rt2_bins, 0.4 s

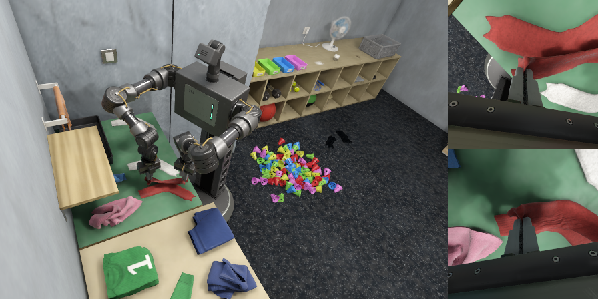R 453 -56 842, 0 0 -100, -93 36 0, 3. L 335 88 842, 0 0 -100, 23 -97 0, 3. Base. Camera 1138 690 2058, -65 -32 -69, -56 81 15

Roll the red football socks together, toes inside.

0 126 129 127 128 128 125 255 127 131 127 128 129 124 255 128 128 128
